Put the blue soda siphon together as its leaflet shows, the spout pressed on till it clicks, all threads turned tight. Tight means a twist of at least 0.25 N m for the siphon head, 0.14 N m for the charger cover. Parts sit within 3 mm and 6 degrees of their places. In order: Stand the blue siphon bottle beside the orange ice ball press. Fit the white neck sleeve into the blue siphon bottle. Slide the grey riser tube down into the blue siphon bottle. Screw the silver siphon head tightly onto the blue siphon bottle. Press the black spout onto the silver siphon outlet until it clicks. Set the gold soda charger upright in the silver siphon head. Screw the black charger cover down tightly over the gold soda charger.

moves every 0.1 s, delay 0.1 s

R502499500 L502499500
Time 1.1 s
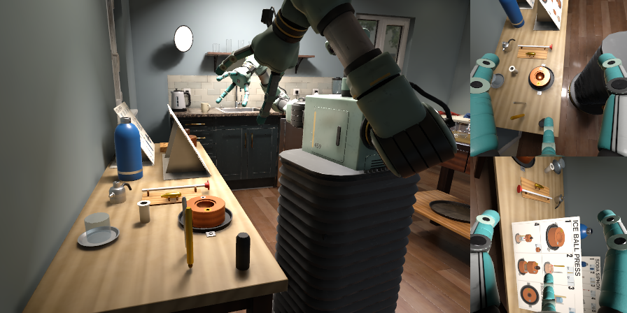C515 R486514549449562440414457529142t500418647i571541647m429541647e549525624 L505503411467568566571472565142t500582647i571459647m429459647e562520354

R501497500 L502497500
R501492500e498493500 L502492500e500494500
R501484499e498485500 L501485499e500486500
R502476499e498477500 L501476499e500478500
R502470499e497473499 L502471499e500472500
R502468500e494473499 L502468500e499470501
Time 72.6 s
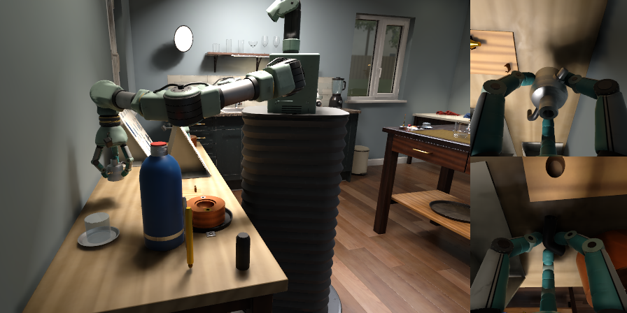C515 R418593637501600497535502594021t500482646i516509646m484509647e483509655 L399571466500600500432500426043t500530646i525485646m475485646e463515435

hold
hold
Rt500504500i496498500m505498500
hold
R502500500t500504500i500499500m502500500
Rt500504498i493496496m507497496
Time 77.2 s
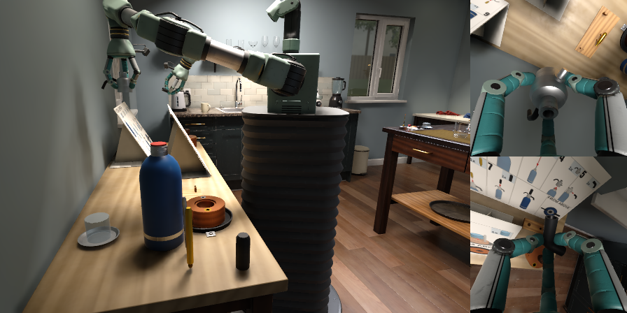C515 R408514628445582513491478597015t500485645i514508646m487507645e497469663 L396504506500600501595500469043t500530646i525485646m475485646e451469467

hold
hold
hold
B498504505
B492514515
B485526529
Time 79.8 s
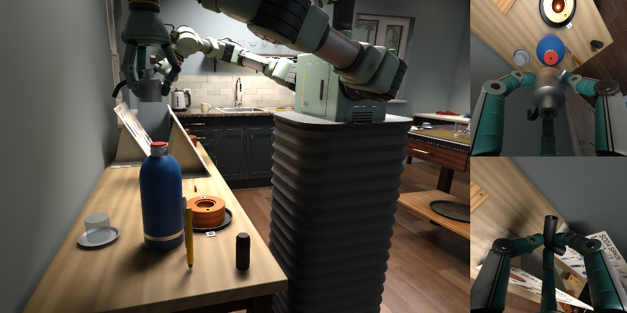C515 R415514522443582492456478587015t500485645i514508646m487507645e485469588 L449504404500600501600500505043t500530646i525485646m475485646e514469389

hold
L503499499
L505507500500501500500
Rt501511495m516495492 L505518502500502500500
Rt501511495 L506533505500504500500
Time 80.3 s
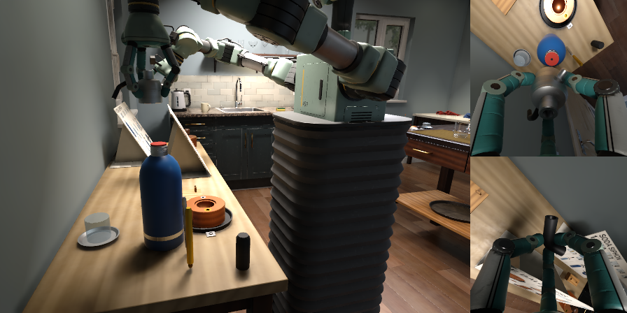C515 R415514522443582492456478587015t500485645i514508646m487507646e485469588 L449506405500600501600500505043t500530646i525485646m475485646e514470389

Rt501511495 L507542507500505501500
Rt501511494i480490487 L507541507500505501500
Rt501511494 L507532505500504501500
Rt501511495 L505517503
Rt501510495 L504507501
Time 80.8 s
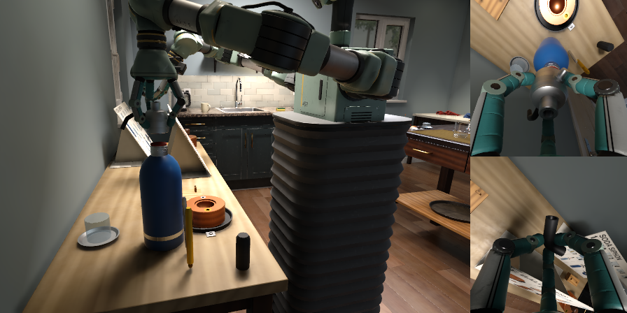C515 R415515522444582492456478587015t500485645i514509646m487507646e485469588 L451522408499600501600501498043t500530646i525485646m475485646e515482383

Rt501510495
Rt501510495 L502499500
Rt501510495
Rt501510495
Rt501510495
Rt501510495
Rt501510495 L502497501
Rt501510495
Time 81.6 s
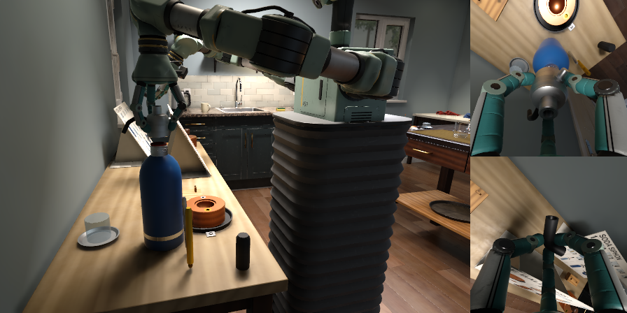C515 R415514522443582492456478587015t500485645i514509646m487507646e485469588 L451524408499600501600501498043t500530646i525485646m475485646e515484382

Rt501510495 Lt501476490i467517480
Rt501510495
Rt501510495
Rt501510495
Rt501510495 L502500498
Rt501510495 L502505495
Rt501510495 L503509494500500499500
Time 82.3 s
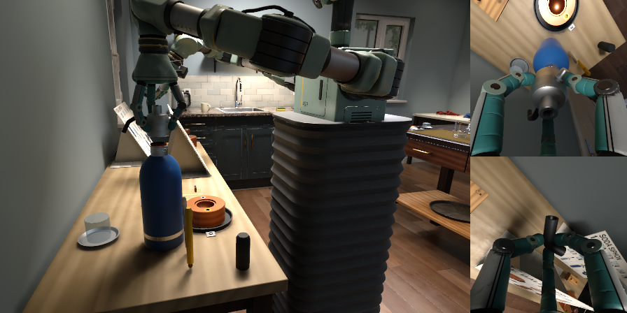C515 R415514522443582492456478587015t500485645i514509646m487507646e485469588 L451523408499600501600501498043t500530646i525484646m475485646e515484382

Rt501510495 L503512494
Rt501510495 L502512496
Rt501510495 L502512498
Rt502510495 L502509500
Rt502510495
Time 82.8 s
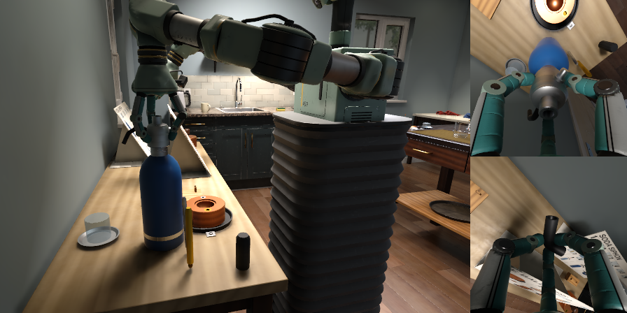C515 R415514522443582492456478587015t500485645i514509646m487507646e485469588 L452529406500600501600500498043t500530646i525484646m475485646e516487381

Rt502510495
Rt502510495
Rt502510495 Lt501477490
Rt502510495
Rt502510495m516496492 L502499500500510500500
Rt502510495 L502500500500530500500
Rt502510495 L502500499500549500500
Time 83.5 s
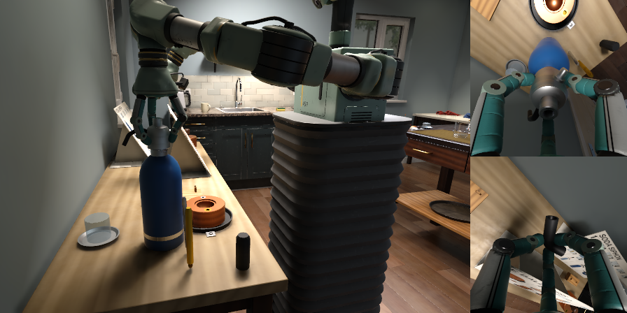C515 R415514522443582492456478587015t500485645i514509646m487507646e485469588 L452530406500600500600500492043t500530646i525484646m475485646e516488380

Rt502510495 L502501499501560500500
Rt502510495 L502502499501562500500
Rt502510495 L501502499500562500500
Rt502510495 L501502499500562500500t501477490i468519480
Rt502510495 L501502499500563500500
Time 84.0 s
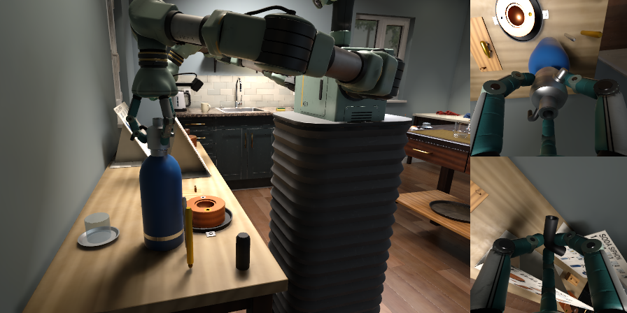C515 R415514523443582492456478587015t500485645i514509646m487507646e485469588 L452530406500600501556500417043t500529646i525484646m475485646e517484380

Rt502510495 L502502499500563500500
Rt502510495i480489487 L502502499500563500500
Rt502510495 L502502499500562500500
Rt502510495 L501502499500562500500
Rt502510495 L501502499500562500500
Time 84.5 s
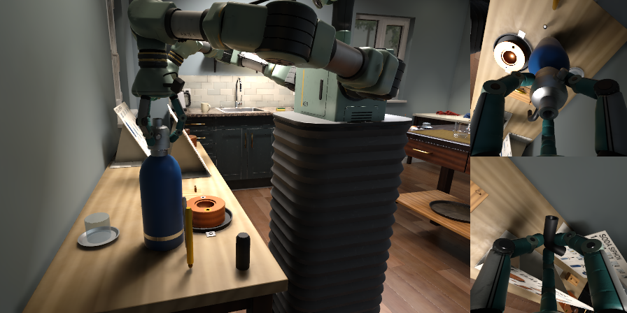C515 R415514523443582492456478587015t500485645i514509646m487507646e485469588 L452530406501600500464501407043t500530646i525484646m475485646e517480380

Rt502510495 L501502499500563500500e499499503
Rt502510495 L502502499500563500500
Rt502510495 L501502499500563501500
Rt502510495 L501502499500563501500
Rt502510495 L501502499500563501500t501476490i467519479m532517481
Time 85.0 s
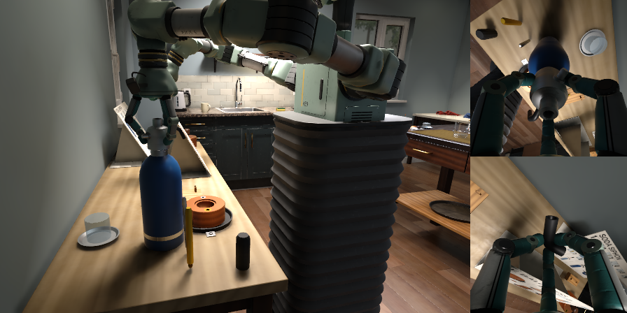C515 R415514523443582492456478587015t500485645i514509646m487507646e485469588 L452530406500600500403500475043t500530646i525484646m475485646e518477381

Rt502510495 L501502500500563500500
Rt502510495 L501502500500562500500
Rt502510495 L501502500500562500500t501476490i468519480
Rt502510495 L501502500500563501500
Rt502510495 L501502500500563501500
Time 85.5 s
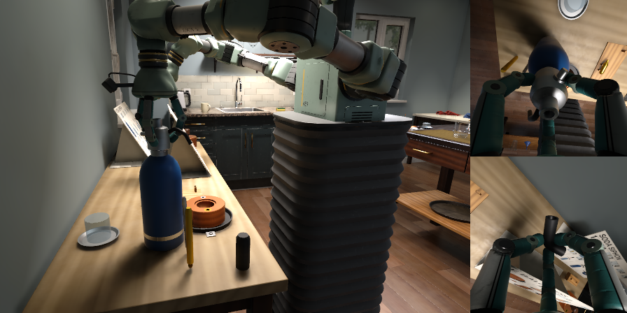C515 R415514522443582492456478587015t500485645i514509646m487507646e485469588 L452531406500600500424500565043t500530646i525484646m475485646e518474381

Rt502510495 L502502500500563501500
Rt502510495 L501502500500563500500
Rt502510495 L501502500500563500500
Rt502510495 L501502500500563500500
Rt502510495 L502502500500562501500
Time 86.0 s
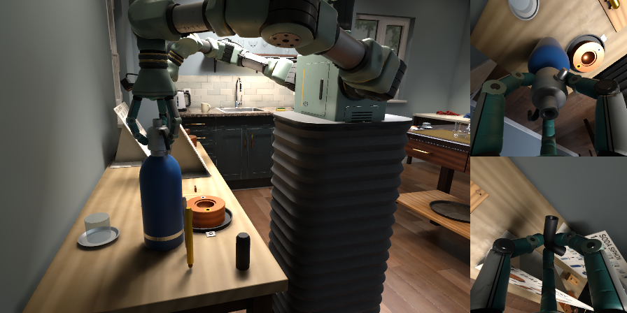C515 R415514522443582492456478587015t500485645i514509646m487507646e485469588 L452531406500600500510500600043t500530646i525485646m475485646e519471382

Rt502510495 L502502500500562501500
Rt502510495 L501502500500563500500
Rt502510495 L501502500500553500500
Rt502510495 L502502500500533500500
Rt502510495
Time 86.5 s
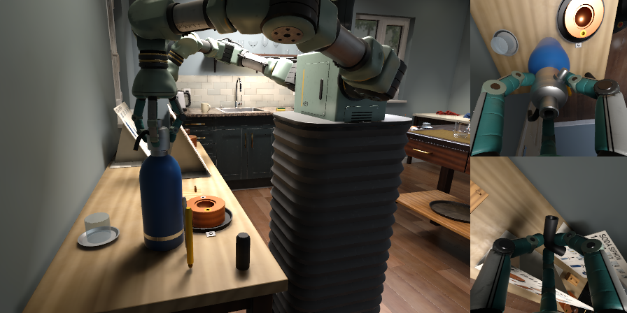C515 R415514523443582492456478587015t500485645i514509646m487507646e485469588 L452531406500600500584500554043t500530646i525485646m475485646e519469382

Rt502510495 L502502500500503500500
Rt502510495
Rt502510495
Rt502510495 Lt500486495i481512491m519509492
Rt502510495 L502500500t500499500i498501500m502501500
Rt502510495 L502499500t500501500i501499500m499500500
Rt502510495 L501498500t500503500i502499500m498499500
Rt502510495 L501492500t500503500i502499500m498499500
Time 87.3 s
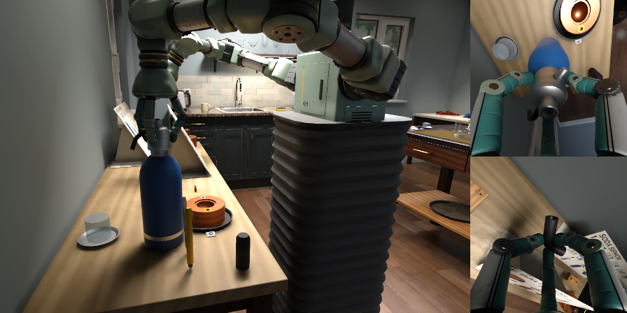C515 R415514523443582492456478587015t500485645i514509646m487507646e485469588 L452531406500600500587500549047t500532646i527483646m474484646e519469382

Rt502510495 L501479500t500507500i506497500m493496500
Rt502510495 L502468500t500507500i506497500m493496500
Rt502510495 L502465500t500505500
Rt502510495 L503473501500490500500i503499500m497499500
Rt502510495 L502484500500469500500
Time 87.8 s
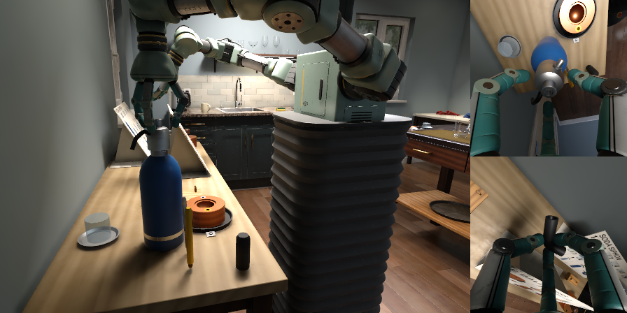C515 R415514522443582492456478587015t500485645i514509646m487507646e485469588 L451521406499600500587500549062t500540646i533480646m466480646e520464384

Rt502510495 L502493500500449499500
Rt502510495 L501498499500437499500
Rt502510495m516497492 L501499500501435499500e495509502
Rt502510495 L501499500500434500500
Rt502510495 L502499500500435500500
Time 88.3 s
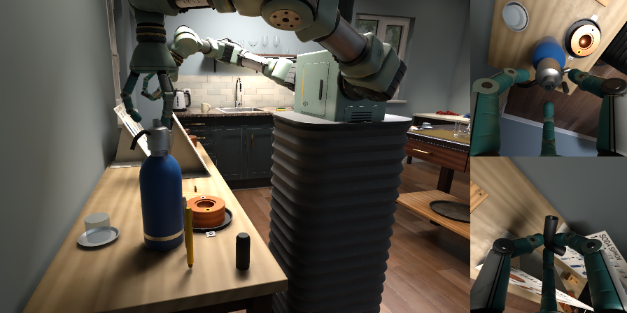C515 R415515522443582492456478587015t500485645i514509646m487507646e485469588 L451518406500600500525499597063t500540646i534480646m466480646e520463385

Rt502510495 L502498499500434500500
Rt502510495 L503498500500435500500
Rt502510495 L502499500500434500500
Rt502510495m516496492 L502499500500434499500
Rt502510495 L501499499500434499500
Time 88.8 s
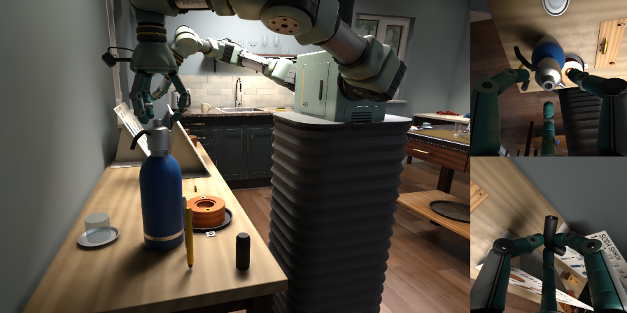C515 R415514522443582492456478587015t500485645i514509646m487508646e485469588 L452518406500600500432500573063t500540646i534480646m466480646e519465384

Rt502510495 L501498499500434500500
Rt502510495i479489487 L502499500500435500500
Rt502510495 L502499500500435500500
Rt502510495 L502499500500435499500e494510502
Rt502510495 L502499500500434499500
